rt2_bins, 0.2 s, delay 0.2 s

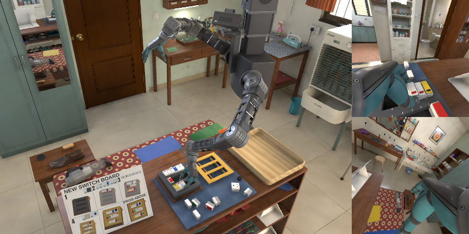R 586 39 688, 0 0 -100, 100 0 0, 96, tips 15 -12 123, 21 106 124, 4 106 125, -13 107 122. L 463 445 84, 55 25 -79, 40 -92 -1, 24, tips 17 -19 124, 14 -72 125, 6 -44 63, -10 -43 56. Base. Camera 648 1582 1380, -10 -81 -58, -99 12 0

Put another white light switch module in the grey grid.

0 128 128 128 128 128 128 0 128 128 128 128 128 128 128 128 128 128 128 128 127 127 124 128 129 128 231 128 128 128 128 128 128 128 128 128 128 128 128 128 128 128
